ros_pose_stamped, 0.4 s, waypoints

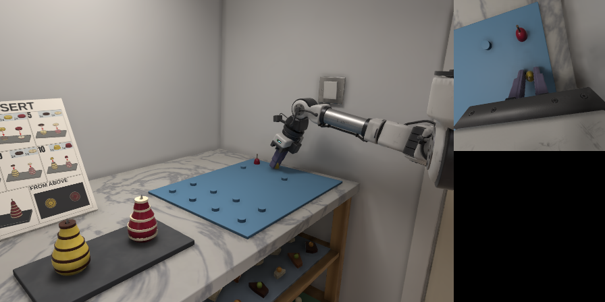R 831 -344 27, 44 3 -90, 5 -100 0, 18. Base. Camera 174 530 352, 70 -67 -25, -69 -72 2
pose: {position: {x: 0.8314, y: -0.3436, z: 0.0271}, orientation: {x: -0.974, y: -0.023, z: -0.224, w: 0.008}}
gripper: {position: 0.0181}
base: {forward: 0.0000, left: 0.0000, turn_left: 0.000}

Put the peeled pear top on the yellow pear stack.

pose: {position: {x: 0.8081, y: -0.2127, z: 0.0836}, orientation: {x: -0.974, y: -0.023, z: -0.224, w: 0.008}}
gripper: {position: 0.0169}
